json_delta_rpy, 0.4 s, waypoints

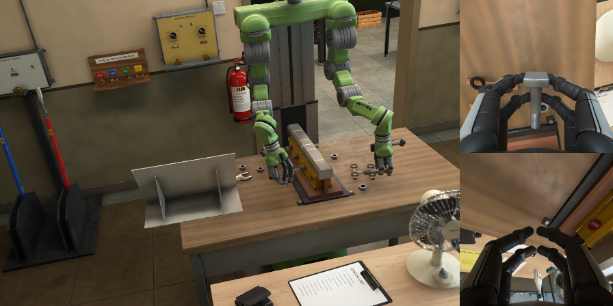R 495 -216 122, 19 21 -96, -49 86 10, 4, tips 18 -12 145, 18 8 144, -18 9 144, -18 -9 144. L 496 219 75, 3 8 -100, 97 -24 1, 29, tips 18 22 146, 18 -23 146, -18 -14 144, -18 14 143. Base. Camera 1933 -592 1099, -87 10 -48, 18 98 -12

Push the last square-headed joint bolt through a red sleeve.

{"right": {"position": {"x": -29.9, "y": 38.2, "z": -29.0}, "rotation": {"roll": 7.3, "pitch": -9.7, "yaw": 34.9}, "grip": 0.10, "thumb": {"thumb_x": 0.0, "thumb_y": -3.0, "thumb_z": 2.4}, "index": {"index_x": 0.0, "index_y": 6.8, "index_z": 3.0}, "middle": {"middle_x": 0.0, "middle_y": 6.0, "middle_z": 3.0}, "ring": {"ring_x": 0.0, "ring_y": -6.0, "ring_z": 3.0}}, "left": {"position": {"x": -38.2, "y": -75.0, "z": 17.1}, "rotation": {"roll": -3.0, "pitch": 1.3, "yaw": 10.2}, "grip": 0.11, "thumb": {"thumb_x": 0.0, "thumb_y": -35.1, "thumb_z": -18.8}, "index": {"index_x": 0.0, "index_y": 47.0, "index_z": -31.0}, "middle": {"middle_x": 0.0, "middle_y": 36.0, "middle_z": -23.9}, "ring": {"ring_x": 0.0, "ring_y": -34.0, "ring_z": -21.0}}}
